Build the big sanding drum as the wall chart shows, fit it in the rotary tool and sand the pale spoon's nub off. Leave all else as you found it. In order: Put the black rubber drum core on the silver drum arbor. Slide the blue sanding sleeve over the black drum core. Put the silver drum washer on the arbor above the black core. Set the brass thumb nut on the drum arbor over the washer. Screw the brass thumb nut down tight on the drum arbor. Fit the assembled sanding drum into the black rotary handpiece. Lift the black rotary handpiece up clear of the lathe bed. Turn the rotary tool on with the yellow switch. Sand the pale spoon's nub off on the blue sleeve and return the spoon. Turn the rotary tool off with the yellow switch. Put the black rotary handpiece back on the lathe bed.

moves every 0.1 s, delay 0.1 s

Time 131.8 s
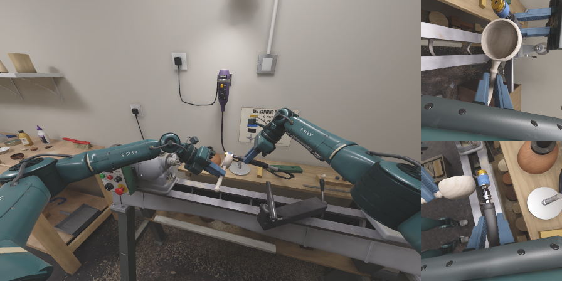C525 R535584372451586517532500595020e569547288 L508587350581559504554428456011e398560312 E518526

L502502505
L501500505
L499499504500502500500
L497499503500505501500
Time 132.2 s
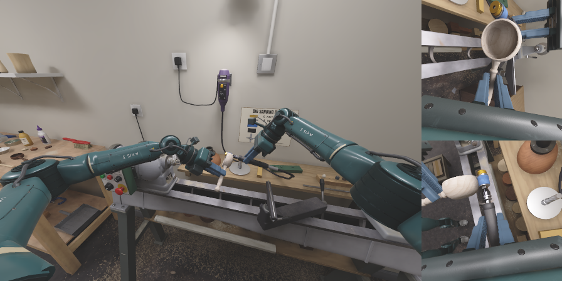C526 R535584372451586517532499595020e569547288 L508587352581558504553430452011e399560312 E518526

L496499501499506501500
L496499501499505501500
L497499501499504501500
L498499501499504501500
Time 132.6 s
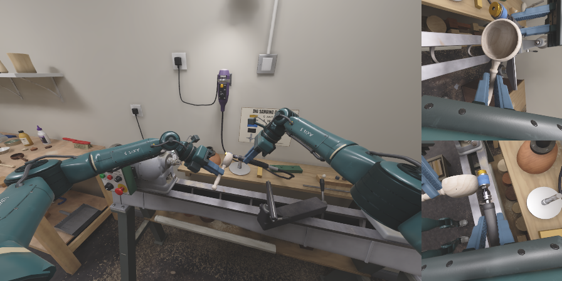C526 R535584372451586517532499595020e569547288 L507587353580559498550430450011e400561313 E518526

L498499501498504501500
L498498500498503502500
L498498500497502502500
L499498500496503502500
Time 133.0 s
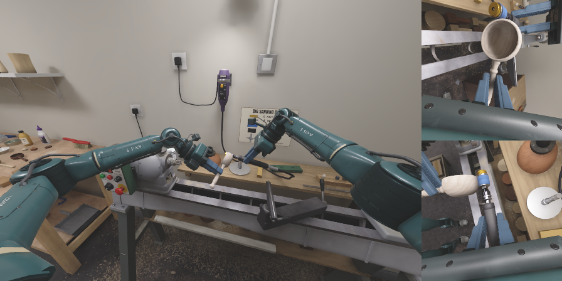C526 R535584372451586517532499595020e569547288 L506586353579561492550429450011e402560314 E518526

L498498501496503503500
L498497501495503503500
L498497501495503503500
L498497500495503503500
